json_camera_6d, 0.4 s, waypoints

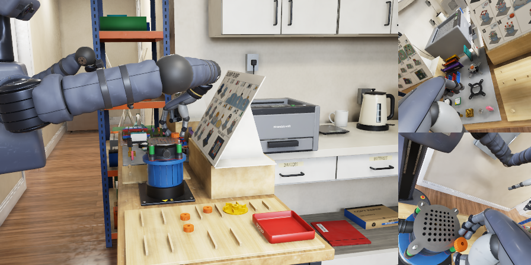R -77 -1 1264, -2 98 20, -95 -8 31, 31, tips 15 23 125, 24 70 126, 7 69 125, -10 40 63, -22 40 56. L -319 -99 1527, 1 98 20, -85 12 -52, 96, tips 15 12 123, 21 -106 124, 4 -106 125, -13 -107 122, -28 -104 102. Base. Camera 446, -1 -98 -20
{"right": {"position": [-0.077, -0.001, 1.264], "rotation": [-0.316, 0.184, -0.931, -0.949, -0.081, 0.306], "gripper": 0.031, "thumb": [0.015, 0.023, 0.125], "index": [0.024, 0.070, 0.126], "middle": [0.007, 0.069, 0.125], "ring": [-0.010, 0.040, 0.063], "little": [-0.022, 0.040, 0.056]}, "left": {"position": [-0.319, -0.099, 1.527], "rotation": [0.531, 0.163, -0.831, -0.847, 0.115, -0.519], "gripper": 0.096, "thumb": [0.015, 0.012, 0.123], "index": [0.021, -0.106, 0.124], "middle": [0.004, -0.106, 0.125], "ring": [-0.013, -0.107, 0.122], "little": [-0.028, -0.104, 0.102]}, "base": [0.000, 0.000, 0.000]}

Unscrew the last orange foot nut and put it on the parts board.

{"right": {"position": [-0.077, -0.002, 1.264], "rotation": [-0.925, 0.087, -0.369, -0.379, -0.218, 0.899], "gripper": 0.031, "thumb": [0.015, 0.023, 0.125], "index": [0.024, 0.070, 0.126], "middle": [0.007, 0.069, 0.125], "ring": [-0.010, 0.040, 0.066], "little": [-0.022, 0.040, 0.058]}, "left": {"position": [-0.318, -0.099, 1.527], "rotation": [0.531, 0.164, -0.831, -0.847, 0.116, -0.519], "gripper": 0.096, "thumb": [0.015, 0.012, 0.123], "index": [0.021, -0.106, 0.124], "middle": [0.004, -0.106, 0.125], "ring": [-0.013, -0.107, 0.122], "little": [-0.028, -0.104, 0.102]}, "base": [0.000, 0.000, 0.000]}
